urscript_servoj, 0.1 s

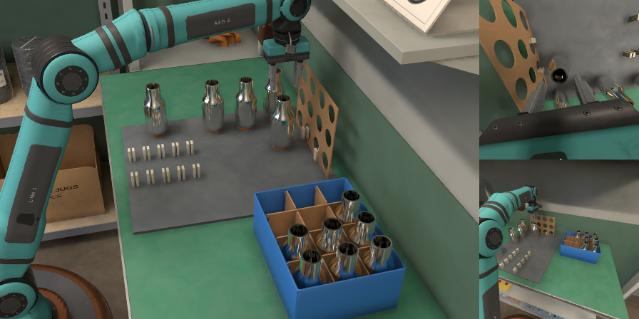R joints -13 20 69 0 91 -78, 835 180 211, 0 0 -100, -100 -1 0, 54. Base. Camera 389 -1082 937, 20 78 -59, 97 -25 0
servoj([-0.2290, 0.3449, 1.2078, -0.0004, 1.5832, -1.3533])
rq_move(131)
set_base([0.000, 0.000, 0.0000])

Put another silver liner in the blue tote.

servoj([-0.2288, 0.3437, 1.2191, -0.0005, 1.5732, -1.3534])
